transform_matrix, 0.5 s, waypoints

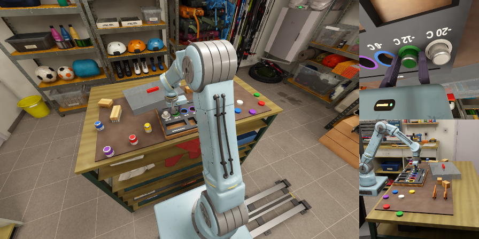R 542 6 51, -1 0 -100, 0 100 0, 39. Base. Camera 16 157 544, 66 -24 -71, -35 -94 0
matrix: -1.000 0.002 -0.005 0.542 0.002 1.000 -0.001 0.006 0.005 -0.001 -1.000 0.051; gripper: 0.039
base: 0.000 0.000 0.000

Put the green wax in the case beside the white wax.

matrix: -1.000 -0.029 -0.002 0.543 -0.029 1.000 -0.002 0.023 0.002 -0.002 -1.000 0.077
